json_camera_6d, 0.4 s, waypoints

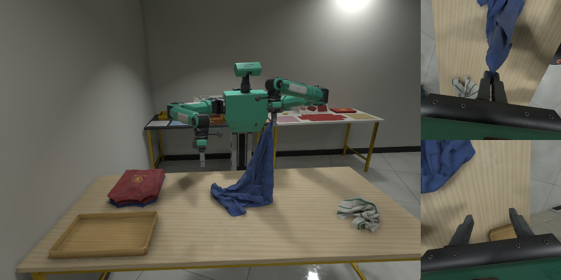R -38 115 1109, 4 99 10, 1 10 -100, 66. L 340 -83 1197, 5 98 21, -1 -21 98, 4. Base. Camera 797, -3 -94 -35
{"right": {"position": [-0.038, 0.115, 1.109], "rotation": [0.999, -0.042, 0.010, 0.014, 0.097, -0.995], "gripper": 0.066}, "left": {"position": [0.340, -0.083, 1.197], "rotation": [-0.998, 0.055, -0.002, -0.013, -0.207, 0.978], "gripper": 0.004}, "base": [0.000, 0.000, 0.000]}

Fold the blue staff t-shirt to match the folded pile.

{"right": {"position": [-0.038, 0.115, 1.109], "rotation": [0.999, -0.042, 0.010, 0.014, 0.097, -0.995], "gripper": 0.066}, "left": {"position": [0.340, -0.083, 1.198], "rotation": [-0.999, 0.054, -0.002, -0.013, -0.206, 0.978], "gripper": 0.005}, "base": [0.000, 0.000, 0.000]}
